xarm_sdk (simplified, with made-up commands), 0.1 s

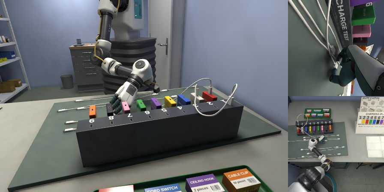R 296 -545 15, -55 -36 -76, 54 -84 0, 14, tips 18 26 106, 17 68 108, 6 43 73, -10 41 64, -21 39 57. Base. Camera 713 -992 347, -49 78 -39, 85 52 -2
arm.set_servo_cartesian([295.7, -545.0, 15.4, 179.8, 40.9, 32.7])
arm.set_gripper_position(124)
arm.move_thumb(17.5, 26.4, 106.0)
arm.move_index(17.2, 67.5, 108.0)
arm.move_middle(6.2, 43.5, 73.4)
arm.move_ring(-9.8, 41.5, 63.7)
arm.move_little(-21.5, 39.1, 56.9)
base.move(0.0, 0.0, 0.0)

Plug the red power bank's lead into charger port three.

arm.set_servo_cartesian([295.2, -545.9, 17.4, 179.9, 40.7, 32.8])
arm.set_gripper_position(123)
arm.move_thumb(17.5, 27.3, 106.0)
arm.move_index(17.6, 66.2, 107.2)
arm.move_middle(6.2, 43.2, 74.4)
arm.move_ring(-9.8, 40.2, 65.6)
arm.move_little(-21.4, 39.1, 59.2)
base.move(0.1, 0.0, 0.0)
